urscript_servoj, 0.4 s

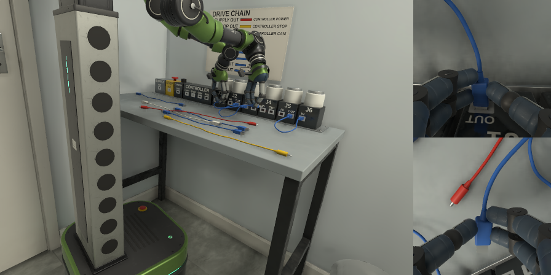R joints 2 -4 89 -39 -96 -75, 406 -304 901, 0 0 -100, 31 95 0, 8, tips 0 -13 144, 12 12 145, -12 14 146. L joints -42 22 50 -25 -96 -41, 454 -61 870, 5 -9 -99, -5 99 -10, 8, tips 0 12 144, 12 -12 146, -12 -14 148. Torso joints 828. Base. Camera -381 -884 1062, 65 69 -32, 74 -66 8
servoj([0.0390, -0.0720, 1.5511, -0.6745, -1.6757, -1.3004]) # right
rq_move(238) # right
set_thumb([0.000, -0.013, 0.144]) # right
set_index([0.012, 0.012, 0.145]) # right
set_middle([-0.012, 0.014, 0.146]) # right
servoj([-0.7345, 0.3900, 0.8761, -0.4432, -1.6807, -0.7220]) # left
rq_move(239) # left
set_thumb([0.000, 0.012, 0.144]) # left
set_index([0.012, -0.012, 0.146]) # left
set_middle([-0.012, -0.014, 0.148]) # left
set_torso([0.828])
set_base([0.000, 0.000, 0.0000])

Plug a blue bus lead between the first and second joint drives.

servoj([0.0381, -0.0672, 1.5447, -0.6746, -1.6760, -1.2997]) # right
rq_move(255) # right
set_thumb([0.000, 0.000, 0.139]) # right
set_index([0.012, 0.003, 0.142]) # right
set_middle([-0.012, 0.001, 0.142]) # right
servoj([-0.7118, 0.4265, 0.8222, -0.4551, -1.6526, -0.7263]) # left
rq_move(255) # left
set_thumb([0.000, -0.003, 0.138]) # left
set_index([0.012, -0.002, 0.142]) # left
set_middle([-0.012, 0.001, 0.142]) # left
set_base([0.000, 0.000, 0.0003])
